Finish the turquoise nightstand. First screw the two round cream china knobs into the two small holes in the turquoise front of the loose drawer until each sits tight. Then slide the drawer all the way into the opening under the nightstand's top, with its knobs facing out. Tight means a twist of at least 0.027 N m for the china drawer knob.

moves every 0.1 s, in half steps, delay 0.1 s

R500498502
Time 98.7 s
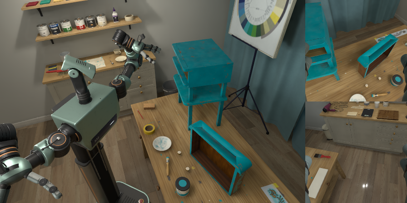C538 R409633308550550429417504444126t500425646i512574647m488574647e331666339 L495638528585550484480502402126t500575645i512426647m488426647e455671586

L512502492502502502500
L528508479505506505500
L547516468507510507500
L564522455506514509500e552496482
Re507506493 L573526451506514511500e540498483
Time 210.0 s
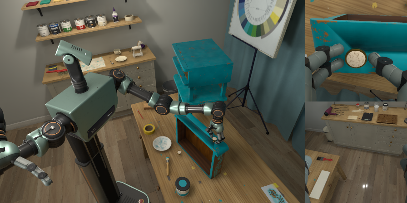C538 R409615308550550429417504444126t500425646i512574647m488574647e331648339 L575747458500600500442500581034t500526645i512475646m488475646e501697487

L498498502500388500500
L497498504500388500500
L497498504498386500500
L499498504498386500500
L499498504500386500500
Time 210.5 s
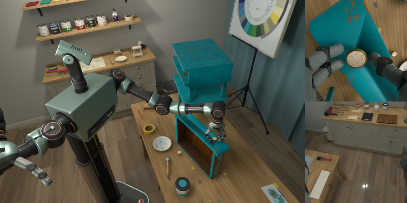C538 R409615308550550429417504444126t500425646i512574647m488574647e331648339 L575747458500600500400500493034t500526645i512475646m488475646e501698487

L500498502500390500500
L498498502500386502500
L497498504500388502500
L497498504500388500500
L497498504500388500500
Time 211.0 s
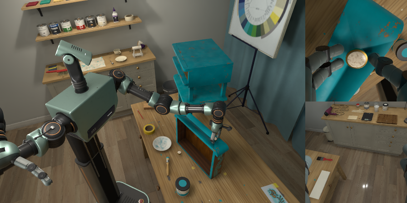C538 R409615308550550429417504444126t500425646i512574647m488574647e331648339 L575747458499600500455500411034t500526645i512475646m488475646e501697487

L498498502500390500500
L498498502500386500500
L498498502500388500500
L497498504500388500500
L497498504500394500500
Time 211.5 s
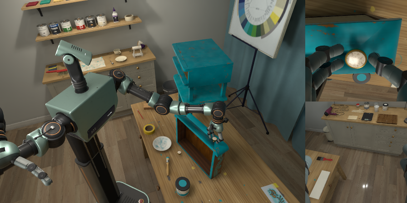C538 R409615308550550429417504444126t500425646i512574647m488574647e331648339 L575747458500600500551500414034t500526645i512475646m488475646e501697487

L497500504500432500500
L499498504500472500500
hold
hold
hold
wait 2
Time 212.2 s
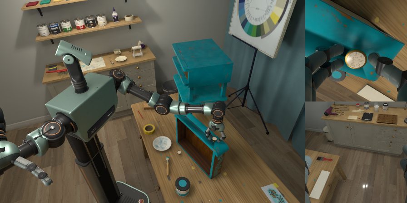C538 R409615308550550429417504444126t500425646i512574647m488574647e331648339 L575747458500600500581500441034t500526645i512475646m488475646e501697487

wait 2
L499498504500504500500t500495500i500504500m500505500
L499498504500516500500
L497498504498552500500t500495500i500504500
L497498504498590500500t500499500i500499500m500500501
L497498504500610500500t500496499i500501500m500502500
L497498504500614500500t500492497i500504499m500505498
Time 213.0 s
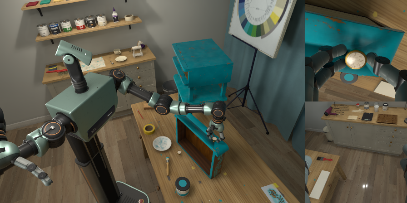C538 R409615308550550429417504444126t500425646i512574647m488574647e331648339 L575747458500600499556500417027t500523646i512478646m488479647e501697487

L495498503500614498500t500489496i500507498m500507497
L497498504500612498500
L497498506500616500500t500489497i500505499m500507498
L497496506500616500500
L497498507500612500500
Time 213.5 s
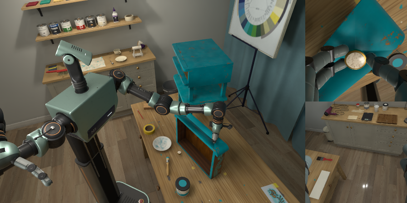C538 R409615308550550429417504444126t500425646i512574647m488574647e331648339 L575747458500600500457500410023t500521645i512482645m488480646e501697487

L498498508500614500500m500508498
L498498508500614500500
L499498506498612498500
L499498506498614498500
L499498506500614500500
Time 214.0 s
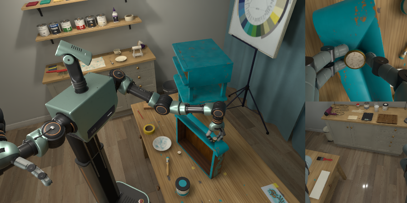C538 R409615308550550429417504444126t500425646i512574647m488574647e331648340 L575747458500600500400500491023t500520645i512481646m488480646e501698487

L499498504500612500500t500492497m500507498
L499498504500612500500
L499498504500612498500i500504499
L500498502500612498500
L500498502500616500500
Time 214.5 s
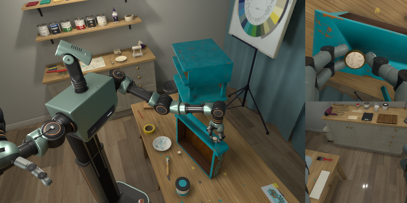C538 R409615308550550429417504444126t500425646i512574647m488574647e331648339 L575747458500600500440500580023t500520645i512481646m488480646e501697487

L500498502500614500500
L500498502498614500500
L500498502498612500500
L500498500500612498500
L500498500500614498500
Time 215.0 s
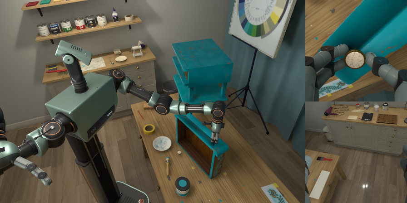C538 R409615308550550429417504444126t500425646i512574647m488574647e331648339 L575747458499600500538501592023t500520645i512481646m488480646e501697487

L498498500500614500500
L498498502500614500500
L498498502498614500500
L498498502498608500500
L498498502500570498500i500505498
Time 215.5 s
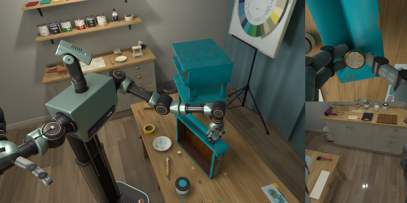C538 R409615308550550429417504444126t500425646i512574647m488574647e331648339 L575747458500600500599500515023t500520645i512481646m488480646e501697487

hold
L496498501500504500500
hold
hold
L498498502500496500500t500493498i500504499m500506499
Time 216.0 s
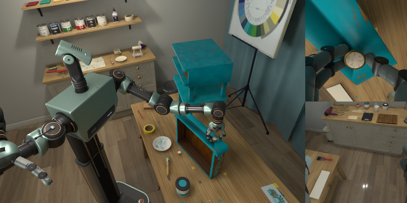C538 R409615308550550429417504444126t500425646i512574647m488574647e331648339 L575747458500600500599500484023t500521645i512482645m488480646e501697487

L498498502500492500500t500498500i500501500m500502500
L495496503500488500500t500501500i500499500m500499500
L497498504500478500500t500502500i500498500m500498500
L498498502500444500500t500503500i500496500m500496500
L498498502500408500500
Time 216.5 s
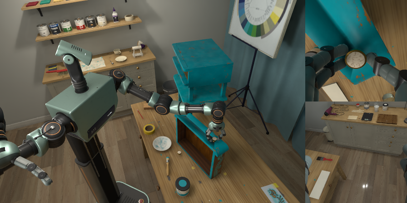C538 R409615308550550429417504444126t500425646i512574647m488574647e331648339 L575747458500600500600500493026t500523646i512480646m488479647e501697487

L497498504500392500500
L499498504500390500500t500502500i500498501
L499498504500388500500m500499500
L497498504500386500500i500498501
L497498504498390500500
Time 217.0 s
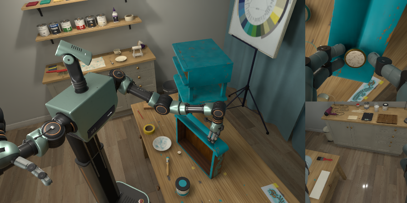C538 R409615308550550429417504444126t500425646i512574647m488574647e331648339 L575747458500600500564500577033t500526646i512476647m488475647e501697487

L497498504498388500500i500499500
L499498504500386500500
L498498502500386502500
L498498502500388502500
L497498504500390500500
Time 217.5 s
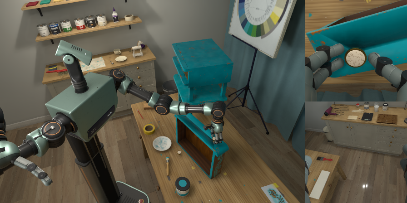C538 R409615308550550429417504444126t500425646i512574647m488574647e331648339 L575747458500600500468500595034t500526646i512475647m488475647e501697487

L499498504500386500500
L497500504500388500500
L497498504500390500500
L498498502500388500500
L500498502498386500500
